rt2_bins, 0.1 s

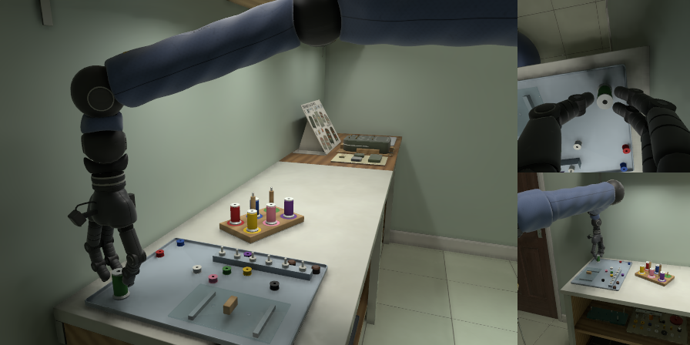R 928 -242 60, 0 0 -100, 97 -23 0, 33, tips 0 -28 177, 15 27 178, -15 27 178. Base. Camera 408 299 450, 36 -90 -26, -93 -37 -1

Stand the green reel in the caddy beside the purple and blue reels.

0 128 128 128 128 128 128 210 128 132 128 128 124 128 128 124 128 128 128 128
